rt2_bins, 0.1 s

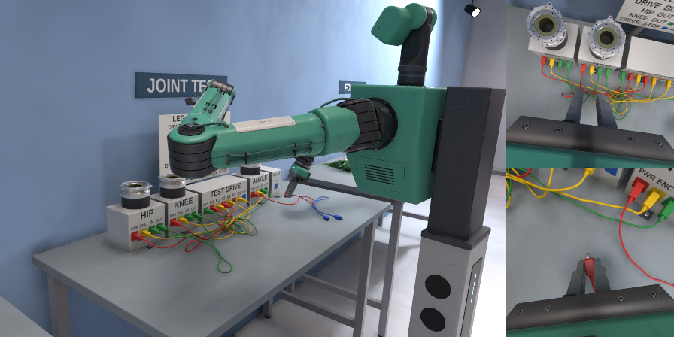R 537 -95 88, 24 28 -93, 77 -64 0, 14. L 553 347 294, 37 6 -93, 15 -99 -1, 22. Camera -418 1121 537, 67 -71 -22, -72 -70 4

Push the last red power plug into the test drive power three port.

0 136 147 128 128 129 104 255 128 128 128 128 128 128 205
